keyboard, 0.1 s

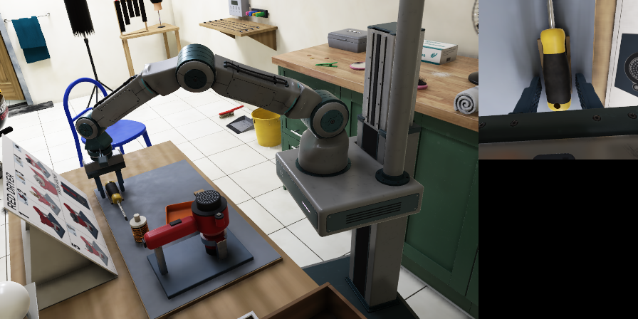R -452 623 1013, 1 100 0, -88 1 -48, 48. Base. Camera 647, -4 48 88, 100 9 0

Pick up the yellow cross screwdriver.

> r4
